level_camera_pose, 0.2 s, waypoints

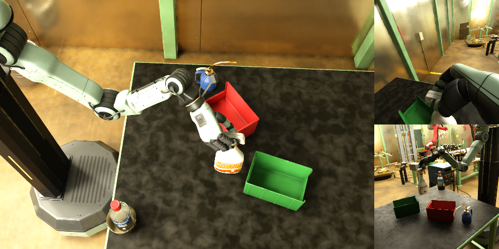R 144 1148 597, 71 71 2, 3 0 -100, 18, tips 19 38 148, 28 76 150, 5 75 150, -16 70 145. Camera 1552, -1 87 49, 100 1 0
R536787399571571502503500400018t500500500i500500500m500500500r500500500

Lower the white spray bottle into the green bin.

R549784398571569510513500401004t505527490i499482494m501490496r500498499
